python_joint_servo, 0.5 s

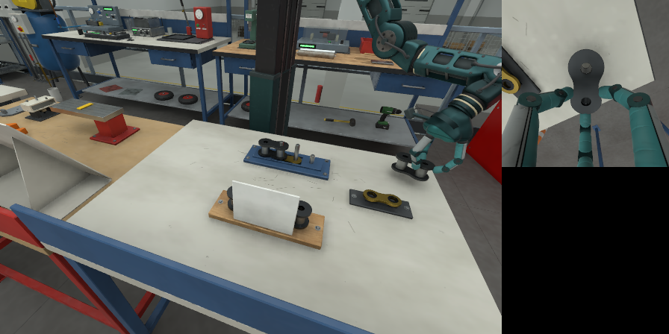R joints 23 35 54 -37 -104 -70, 477 -239 73, 1 0 -100, 74 68 0, 41, tips 0 -29 152, 27 15 152, -23 14 151. Torso joints 828. Base. Camera 313 -929 441, -40 69 -61, 86 51 2
arm.servo_j([0.403, 0.613, 0.943, -0.646, -1.824, -1.224])
arm.gripper.move(0.041)
arm.move_thumb(0.000, -0.029, 0.152)
arm.move_index(0.027, 0.015, 0.152)
arm.move_middle(-0.023, 0.014, 0.151)
torso.move(0.828)
base.move(0.000, 0.000, 0.000)

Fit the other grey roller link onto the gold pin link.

arm.servo_j([0.525, 0.405, 1.413, -0.727, -1.880, -1.617])
arm.gripper.move(0.026)
arm.move_thumb(0.000, 0.005, 0.133)
arm.move_index(-0.013, -0.007, 0.124)
arm.move_middle(0.015, -0.009, 0.124)
